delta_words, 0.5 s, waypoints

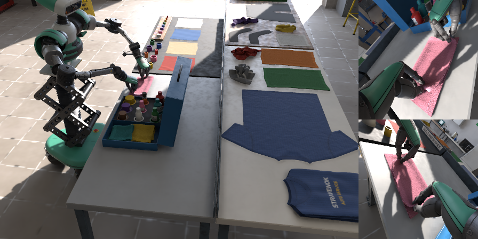R -314 1173 1972, -1 100 6, 87 -3 49, 0, tips 14 40 125, 22 51 126, 8 52 126, -10 43 56, -22 42 51. L -258 1173 2150, -3 100 -6, -68 2 73, 0, tips 15 -39 125, 25 -52 126, 2 -51 125, -10 -43 56, -22 -42 51. Base. Camera 2002, 0 58 81, 100 0 0

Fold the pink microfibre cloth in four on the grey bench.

R left 3 near 2 open 65t501466499i502534500m498535499r500498509l500498507 L left 4 away 4 open 68t501534499i500464500m505462500r500503510l500502505 B500500500
